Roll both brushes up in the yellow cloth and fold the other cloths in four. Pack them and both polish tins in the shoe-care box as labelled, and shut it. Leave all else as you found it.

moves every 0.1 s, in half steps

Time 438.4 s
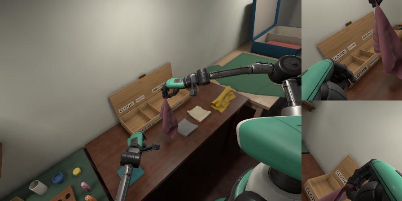C541 R502638410461591516417458535000t515546622i522555625m504554624r488551622l472553609e626603389 L467667361519592534525529408033t515477624i521429625m504429625r488429622l472427609e456630238

R505494513500530500500e488480491 L513500499498482483500e500492500
R505496515500532500500 L513500499498482483500
R507496516500532500500 L514498501500482484500
R507494516500532500500i498489496m500497499 L514500503500482484500
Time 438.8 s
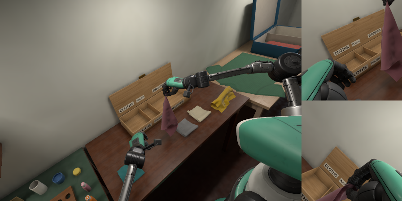C541 R503637413466591525426458553000t515546622i522555625m504554624r488550622l472553609e623600388 L470667361525590536540524412033t515477624i521429625m504429625r488429622l472427609e456629238

R507494516500532500500 L514500503502482484500r500499500l500499500
R505494515500534500500 L512500503502480484500
R505496515500532500500e472480489 L514500503502480484500
R505494515500532500500l500499500e470480489 L513500505504482484500
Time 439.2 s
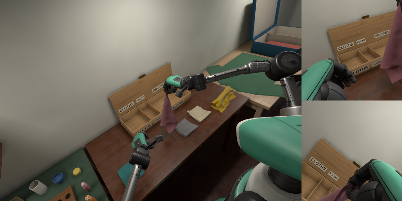C541 R504636417472591532440458568000t514546622i521555625m504553624r488550622l472553609e619596386 L473667362530586541554520418033t515477624i521429625m504429625r488428622l472426609e456629239

R506496518500532500500t503513494e468482489 L513500507505482487500
R505494515500532500500 L514498509505482487500
R505496515500532500500 L516500512506482485500
R505494515500530500500 L518500512506482485500
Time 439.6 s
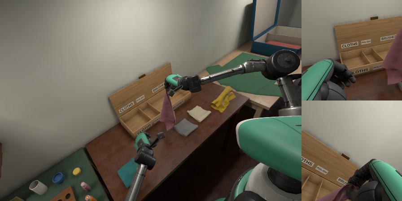C541 R506635420480591537457458580000t515546622i521556625m504553624r488550622l472552609e612593384 L476667364533581548566516426033t515477624i521429625m504429625r488428622l472426609e456630240

R504496517500530500500 L518502512505480487500
R505496515500528500500 L521500515507480487500
R505496513500528500500 L525500518509480488500
R503496513500526500500e464490488 L525500518509480486500
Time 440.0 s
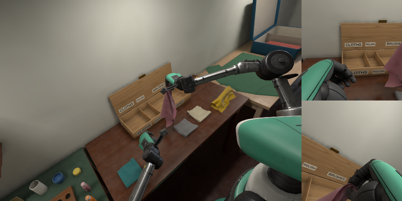C541 R507634424488591540474458587000t515546622i521556626m504553624r488550622l472552609e605592383 L480667368534576556577513437033t515477624i521429625m504429625r488428622l472426609e455631245

R503496513500526498500e466492488 L527500518509480486500
R503496513500524498500e468494489 L528502521509480488500
R503498513500522500500e469498491 L530502521509478488500
R503498513500520500500 L530500521511478488500
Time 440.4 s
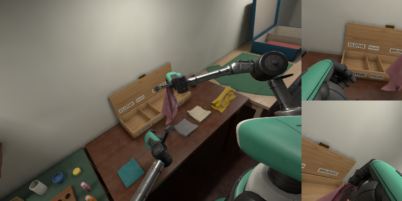C541 R508633427495591542489458590000t515546622i521556626m504553624r488550622l472552609e599591380 L485668372531569565586509449033t515477624i521429625m504429625r488428622l472426609e454633252

R504496511500520500500 L530500521511480488500e500504547
R504496509500518500500 L530500521510480490500e502504554
R503496507500516500500 L530500521510480490500e504506556
L532502522512480491500
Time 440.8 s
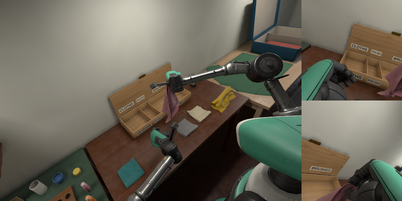C541 R509633429501591542501458591000t515546622i521556626m504553624r488550622l472552609e594591379 L491667377526562574593505463033t515477624i521429625m504429625r488428622l472426609e454634263

L530500521512480492500
L530500521510482492500
L528500521510482492500e514524556
L527502518510482494500e515538553
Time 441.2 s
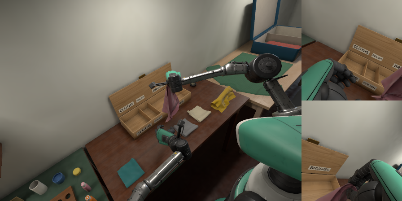C541 R509633429501591542502458591000t515546622i521556626m504553624r488550622l472552609e593591379 L496667381520555581597503474033t515477624i521429625m504429625r488428622l472426609e456638274

R500500500 L525500516512482494500e518546549
L521502515512484494500e519544543
L519502515509486496500e518534537
L512500509505492497500e515518526
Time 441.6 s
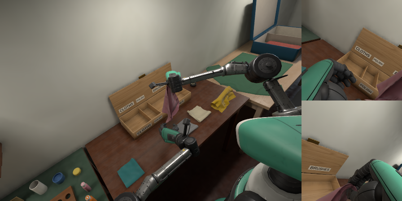C541 R509633429501591542502458591000t515546622i521556626m504553624r488550622l472552609e593591379 L500668385511548587599500487034t515477624i521429625m504429625r488428622l472426609e459646284

L505498503e506508510
hold
hold
hold
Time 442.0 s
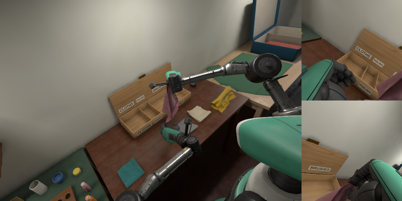C541 R509633429501591542502458591000t515546622i521556626m504553624r488550622l472552609e593591379 L501667386510547588599499489034t515477624i521429625m504429625r488428622l472426609e460647285

hold
hold
hold
hold
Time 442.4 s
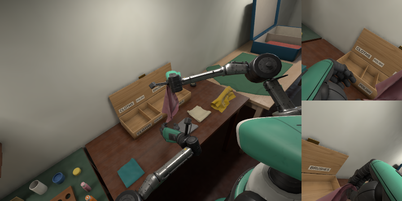C541 R509633429501591542502458591000t515546622i521556626m504553624r488550622l472552609e593591379 L501668386510547588599499489034t515477624i521429625m504429625r488428622l472426609e460647285

hold
hold
hold
hold
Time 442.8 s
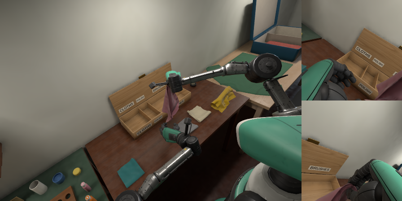C541 R509633429501591542502458591000t515546622i521556626m504553624r488550622l472552609e593591379 L501668386510547588599499489034t515477624i521429625m504429625r488428622l472426609e460647285

hold
L503502507
L503504515500498500500t500499500r500501500l500501500e509516514
L503506523t500499500i500501500m500501500e512524517
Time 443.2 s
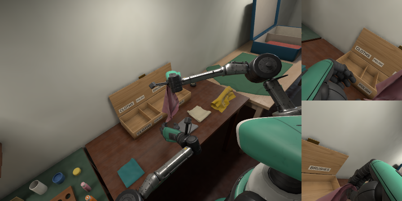C541 R509633429501591542502458591000t515546622i521556626m504553624r488550622l472552609e593591379 L501668387510547588599499489033t515477624i521429625m504429625r488428622l472426609e461648286

L502508527500496500500t500499500i499500500e514526520
L504506530i500501500e517528522
L503508531500496500500r500501500l500501500e521536523
L503508533t500496500i500502500m500501500e524540522
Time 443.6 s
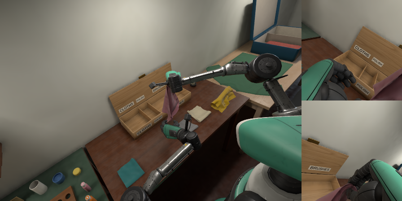C541 R509633429501591542502458591000t515546622i521556626m504553624r488550622l472552609e593591379 L502670393508547588600500491032t515476624i521429625m504430625r488429622l472427609e464654290

L504510536502496500500t500499500r500501500e528540523
L504512536t500496500i500502500m500502500r500501500e530540523
L504510536500496500500t500501500i501500500m501500500r500501500l500501500e530536523
L504510536500496500500i500501500m500501500
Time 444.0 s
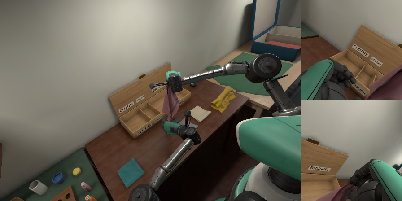C541 R509633429501591542502458591000t515546622i521556626m504553624r488550622l472552609e593591379 L502672400506547588600500493027t515473624i521431625m504431625r488430622l472428609e470662295

L504510536500496500500t500501500m500501500r500501500l500501500
L505510534
L505510532500498500500r500501500l501501500
L505508530500496500500
